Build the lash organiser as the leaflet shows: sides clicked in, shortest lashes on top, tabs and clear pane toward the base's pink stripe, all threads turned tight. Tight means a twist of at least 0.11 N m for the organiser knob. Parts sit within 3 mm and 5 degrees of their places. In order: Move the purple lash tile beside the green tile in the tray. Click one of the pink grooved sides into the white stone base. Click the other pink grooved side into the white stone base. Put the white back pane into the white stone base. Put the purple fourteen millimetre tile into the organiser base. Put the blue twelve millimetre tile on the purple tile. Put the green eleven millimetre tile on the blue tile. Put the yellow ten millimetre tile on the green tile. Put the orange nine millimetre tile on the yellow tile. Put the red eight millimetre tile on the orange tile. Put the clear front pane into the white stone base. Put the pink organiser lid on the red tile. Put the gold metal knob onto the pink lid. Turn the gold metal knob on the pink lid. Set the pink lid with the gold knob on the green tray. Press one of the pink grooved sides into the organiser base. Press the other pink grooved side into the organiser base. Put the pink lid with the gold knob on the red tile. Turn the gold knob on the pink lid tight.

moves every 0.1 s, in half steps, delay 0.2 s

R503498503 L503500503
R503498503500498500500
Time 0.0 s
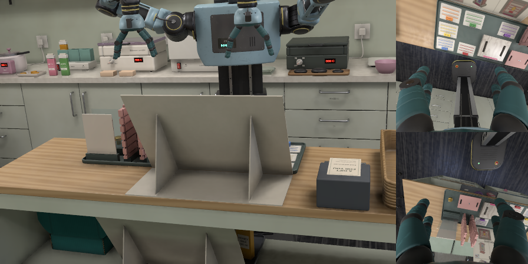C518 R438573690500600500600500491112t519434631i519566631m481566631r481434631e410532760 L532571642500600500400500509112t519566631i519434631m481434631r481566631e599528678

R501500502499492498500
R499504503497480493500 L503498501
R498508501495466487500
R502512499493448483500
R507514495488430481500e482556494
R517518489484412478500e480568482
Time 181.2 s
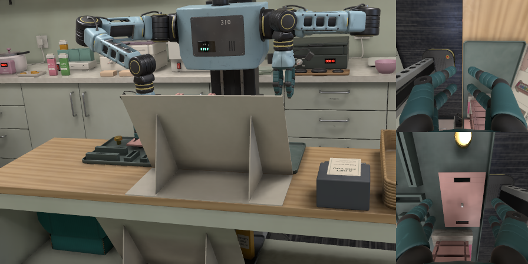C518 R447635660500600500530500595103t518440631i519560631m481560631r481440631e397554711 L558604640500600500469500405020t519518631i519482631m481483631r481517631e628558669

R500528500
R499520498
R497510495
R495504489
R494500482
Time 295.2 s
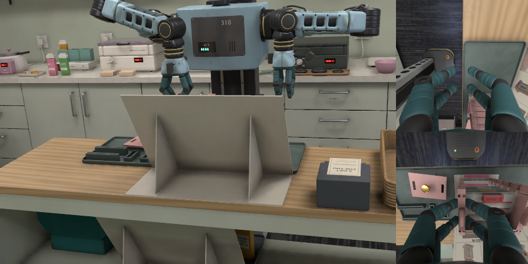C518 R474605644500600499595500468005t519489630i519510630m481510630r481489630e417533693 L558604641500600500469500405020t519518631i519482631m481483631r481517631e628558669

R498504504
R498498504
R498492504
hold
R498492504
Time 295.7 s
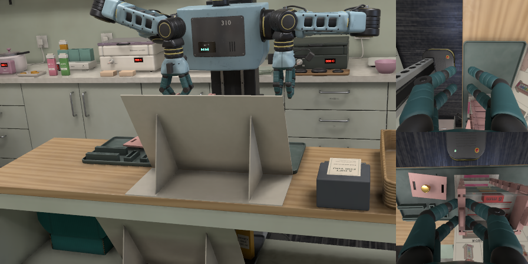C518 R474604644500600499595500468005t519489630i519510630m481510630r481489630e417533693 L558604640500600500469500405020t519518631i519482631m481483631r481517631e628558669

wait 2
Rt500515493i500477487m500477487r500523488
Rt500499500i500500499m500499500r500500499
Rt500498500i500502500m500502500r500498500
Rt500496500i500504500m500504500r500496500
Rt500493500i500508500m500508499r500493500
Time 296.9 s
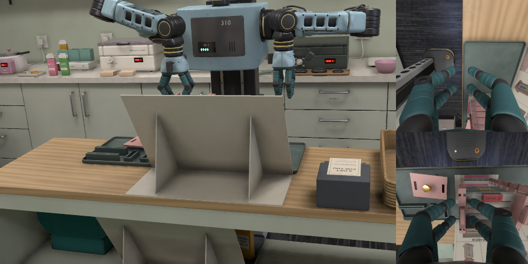C518 R474603644500600499595500468026t519479631i519521631m481521631r481479631e417532694 L558604640500600500469500405020t519518631i519482631m481483631r481517631e628558669

hold
R500478503t500488500i500512500m500512500r500488500
R498458504t500476500i500524500m500524500r500476500
R497446510501494502500t500466500i500534500m500534500r500466500
R495452521501486502500t500471500i500530500m500530500r500470500
R493470539501474502500r500480499
R491492556502464499500
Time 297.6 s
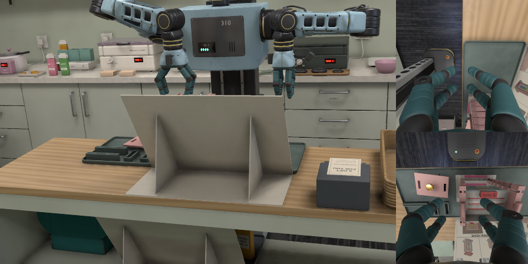C518 R473595646499600499596501473093t519444632i519554632m481553632r481447632e417529696 L558604640500600500469500405020t519518631i519482631m481483631r481517631e628558669

R488510565502456499500
R485518565502454499500
R482522557500452500500
R478528548500452500500
R473534534501452502500
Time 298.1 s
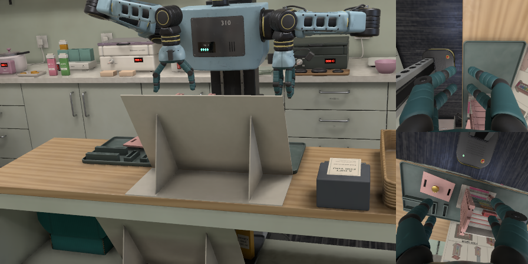C518 R471597657500600499600500502103t519441631i519559631m481559631r481441631e410531702 L558604640500600500469500405020t519518631i519482631m481483631r481517631e628558669

R467542523503454500500
R463546510503454500500
R460552502501454502500e478528513
R456554497500452500500e480526514
R457554494500452500500
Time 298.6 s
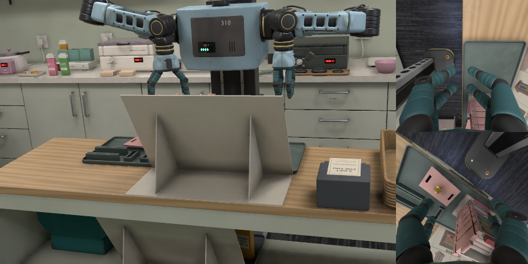C518 R463607661500600500592500540103t519441631i519559631m481559631r481441631e404537706 L558604640500600500469500405020t519518631i519482631m481483631r481517631e628558669

R457554494500452500500
R455554493498454501500
R457556494498454501500
R455556495498454501500
R457556494498452501500
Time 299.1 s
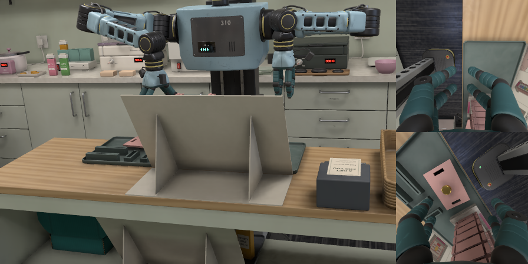C518 R455618660500600500574500567103t519441631i519559631m481559631r481441631e400543709 L558604640500600500469500405020t519518631i519482631m481483631r481517631e628558669

R457554494500454500500
R459548495500458500500
R465540496498464501500
R479526498498476501500
R490512500
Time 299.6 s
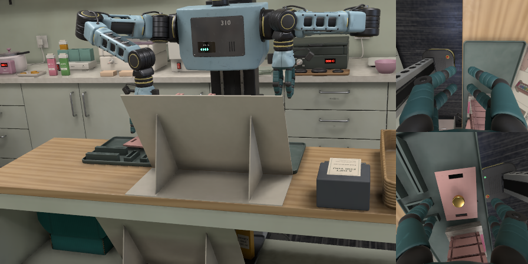C518 R446630658500600501548499588103t519441631i519559631m481559631r481441631e397549711 L558604640500600500469500405020t519518631i519482631m481483631r481517631e628558669

hold
hold
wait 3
R500514500
R500528500
R500542497
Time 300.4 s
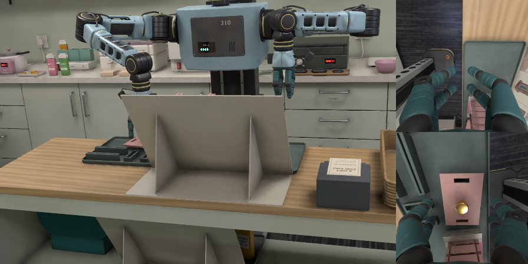C518 R444631658499600500544500590103t519441631i519559631m481559631r481441631e397550711 L558604640500600500469500405020t519518631i519482631m481483631r481517631e628558669

R499544496499500498500e507514485
R499536498e505510489
R500524500
R499510498
R498504497
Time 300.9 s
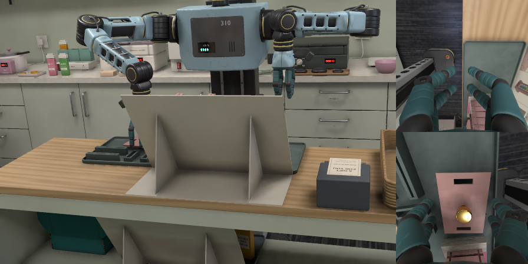C518 R444640657500600500544500590103t519441631i519559631m481559631r481441631e398553709 L558604640500600500469500405020t519518631i519482631m481483631r481517631e628558669

R497500495
R497500495
R497502495
R499504498
R500506503
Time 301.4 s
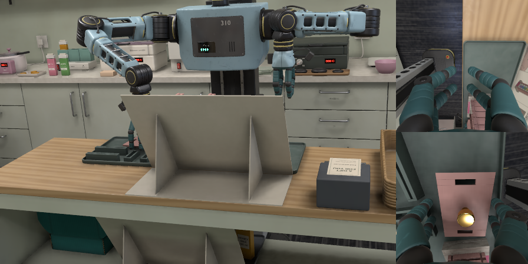C518 R444641655500600500544500590103t519441631i519560631m481560631r481441631e398553708 L558604640500600500469500405020t519518631i519482631m481483631r481517631e628558669

R502508506
R502508506
hold
hold
hold
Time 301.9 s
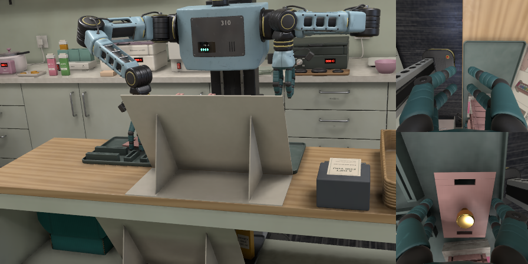C518 R444642656501600500544499590103t519441631i519560631m481559631r481441631e399554708 L558604640500600500469500405020t519518631i519482631m481483631r481517631e628558669

Rt500504500i500495500m500495500r500505500
hold
Rt500504500m500495500r500505500
Rt500504500i500501500m500494501r500505500
R498504501t500504500i500501500m500493501r500505500
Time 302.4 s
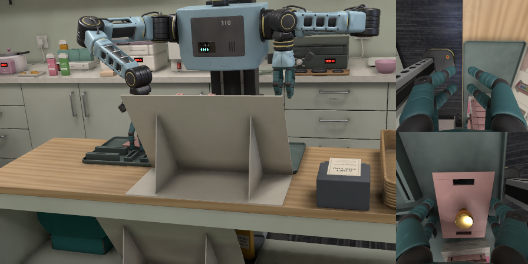C518 R444642656501600501544499590095t519445632i519556631m481557630r481446631e398554708 L558604641500600500469500405020t519518631i519482631m481483631r481517631e628558669

Rt500504500m500493501r500505500
Rt500504500m500493501r500505500
Rt500504500m500492501r500505500
Rt500504500r500501500
Rt500499499m500496501r500501500
Rt500512500i500478502m500475502r500521500
Rt500526498i500456498m500454497r500542493
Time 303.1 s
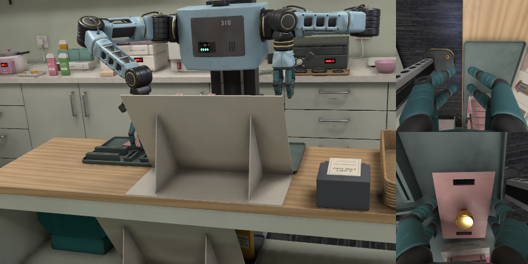C518 R444642656501600501544499590091t519450631i519557631m481557630r481451631e399554708 L558604640500600500469500405020t519518631i519482631m481483631r481517631e628558669

Rt500537494i500442490m500439489r500555484
Ri500442490
R497492500
R499470498t500533495
R502440499
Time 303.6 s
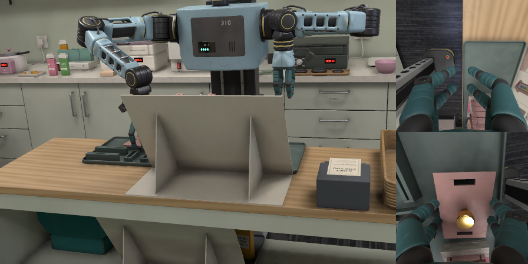C518 R444642656501600501543499590085t519454631i519555631m481556630r481454631e398554708 L558604640500600500469500405020t519518631i519482631m481483631r481517631e628558669

R509410499498498501500
R512388499500496500500
R516374498500494500500e502450513
R517366496e509448506
R518364494500494500500e512446503
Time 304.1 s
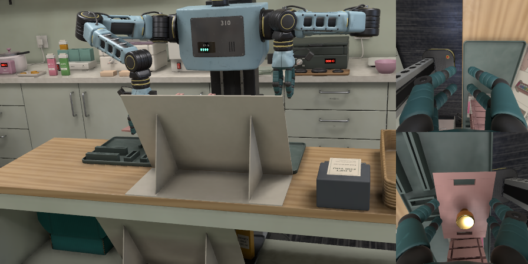C518 R446620655500600499542501591085t519454631i519555632m481555630r481454631e398547712 L558604640500600500469500405020t519518631i519482631m481483631r481517631e628558669

R529368492501494502500
R546374492502492499500
R573396489502494499500
R601428487502494499500
R619464481500494500500
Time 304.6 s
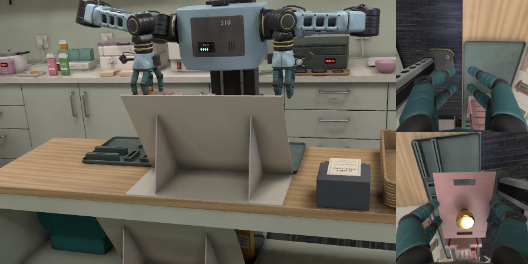C518 R453596653500600499538501592085t519454631i519555632m481555630r481454631e402536710 L558604640500600500469500405020t519518631i519482631m481483631r481517631e628558669

R629490474500492500500e582474419
R620506466e586484421
R603516456499494498500
R580518450
R555518453499496498500
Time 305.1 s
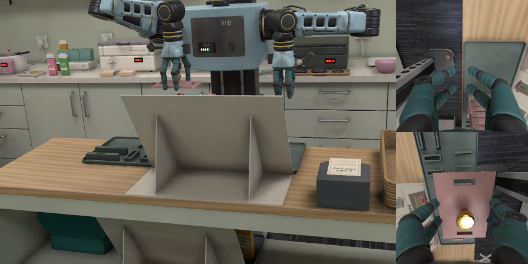C518 R478593646499600500534500594085t519454631i519555632m481555630r481454631e419531693 L558604640500600500469500405020t519518631i519482631m481483631r481517631e628558669

R533514464
hold
hold
hold
hold
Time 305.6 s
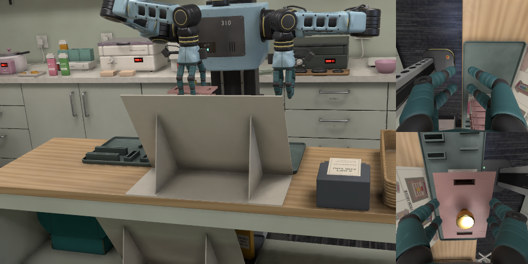C518 R486596639500600500532500595085t519454631i519555632m481555630r481454631e427533687 L558604640500600500469500405020t519518631i519482631m481483631r481517631e628558669

R500498503499500498500
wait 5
R497500502
hold
hold
hold
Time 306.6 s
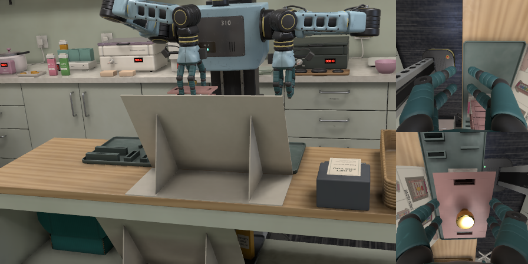C518 R486596639500600500532500595085t519454631i519555632m481555630r481454631e426533687 L558604640500600500469500405020t519518631i519482631m481483631r481517631e628558669

R500502503
R500506503502500499500
R500510503
R498510501500500497500
R498510501
R500510503
